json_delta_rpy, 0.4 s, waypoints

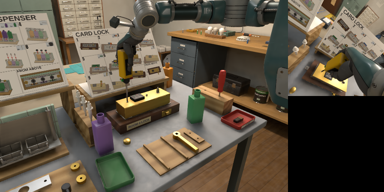R 604 164 1056, 0 5 -100, 100 8 1, 36, tips 14 20 124, 24 70 125, 7 71 125, -10 43 56, -22 42 51. Camera -84 472 1288, 78 -44 -44, -50 -87 -1

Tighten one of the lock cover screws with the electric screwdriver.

{"arm": {"position": {"x": -0.3, "y": -0.7, "z": -6.4}, "rotation": {"roll": -0.2, "pitch": 0.1, "yaw": -0.3}, "grip": 0.22, "thumb": {"thumb_x": 9.0, "thumb_y": 30.0, "thumb_z": -8.5}, "index": {"index_x": -1.7, "index_y": -12.7, "index_z": -3.1}, "middle": {"middle_x": -1.7, "middle_y": -16.0, "middle_z": -4.9}, "ring": {"ring_x": -0.1, "ring_y": 0.2, "ring_z": -0.1}, "little": {"little_x": 0.4, "little_y": 0.0, "little_z": -0.1}}}
